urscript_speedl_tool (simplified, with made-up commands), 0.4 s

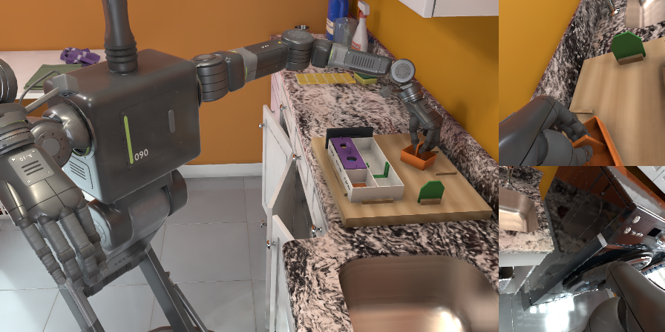R -225 398 460, 0 100 0, 76 0 -65, 96, tips 15 -12 123, 21 106 124, 4 106 125, -13 107 122, -28 104 102. L 483 666 1201, 0 100 1, -68 0 74, 2, tips 14 -39 124, 20 -55 126, 4 -56 125, -10 -40 66, -21 -39 59. Base. Camera 1663, 0 52 86, 100 0 0

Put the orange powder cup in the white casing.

right: speedl(in_tool([0.000, 0.000, 0.000, 0.00, 0.00, 0.00]), a=5)
right: rq_move(0)
right: set_thumb([0.000, 0.000, 0.000])
right: set_index([0.000, 0.000, 0.000])
right: set_middle([0.000, 0.000, 0.000])
right: set_ring([0.000, 0.000, 0.000])
right: set_little([0.000, 0.000, 0.000])
left: speedl(in_tool([0.058, 0.004, -0.116, 0.00, 0.00, 0.16]), a=5)
left: rq_move(255)
left: set_thumb([0.000, 0.000, 0.000])
left: set_index([0.000, 0.000, 0.000])
left: set_middle([0.000, 0.000, 0.000])
left: set_ring([0.000, 0.000, 0.000])
left: set_little([0.000, 0.000, 0.000])
set_base([0.000, 0.000, 0.000])
